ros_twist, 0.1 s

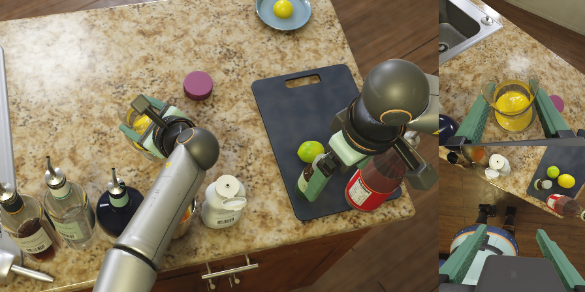R 323 -130 417, 0 0 -100, 0 -100 0, 80. L 651 12 229, 76 5 -65, 32 -89 31, 54. Camera 195 225 1132, 32 -30 -90, -56 -82 8

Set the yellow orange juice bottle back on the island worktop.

right_twist: {linear: {x: 0.000, y: 0.000, z: 0.000}, angular: {x: 0.00, y: 0.00, z: 0.00}}
right_gripper: {position: 0.080}
left_twist: {linear: {x: 0.071, y: 0.028, z: -0.004}, angular: {x: 0.59, y: 0.22, z: -0.12}}
left_gripper: {position: 0.044}
